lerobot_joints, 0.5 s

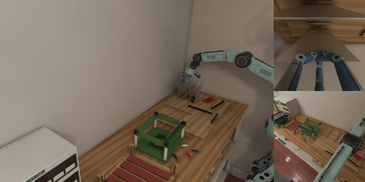R joints 5 61 41 3 50 -67, 787 -59 988, 41 0 -91, 45 87 20, 1, tips 0 -7 146, 7 2 146, -11 6 148. Torso joints 311. Base. Camera 64 1622 1739, 53 -73 -44, -80 -60 2
{"j1.pos": 4.9, "j2.pos": 60.6, "j3.pos": 40.8, "j4.pos": 3.3, "j5.pos": 49.6, "j6.pos": -66.7, "grip.pos": 1, "thumb_x.pos": 0.0, "thumb_y.pos": -7.0, "thumb_z.pos": 145.9, "index_x.pos": 6.7, "index_y.pos": 2.3, "index_z.pos": 146.0, "middle_x.pos": -10.6, "middle_y.pos": 6.0, "middle_z.pos": 147.7, "t1.pos": 310.9, "forward.pos": 0.0, "left.pos": 0.0, "turn_left.pos": 0.0}

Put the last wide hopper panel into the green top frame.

{"j1.pos": 4.9, "j2.pos": 58.1, "j3.pos": 40.4, "j4.pos": 3.1, "j5.pos": 52.3, "j6.pos": -66.6, "grip.pos": 0, "thumb_x.pos": 0.0, "thumb_y.pos": 2.5, "thumb_z.pos": 140.5, "index_x.pos": -6.7, "index_y.pos": -3.9, "index_z.pos": 137.8, "middle_x.pos": 5.0, "middle_y.pos": -2.9, "middle_z.pos": 138.2, "t1.pos": 311.0, "forward.pos": 0.0, "left.pos": 0.2, "turn_left.pos": 0.0}
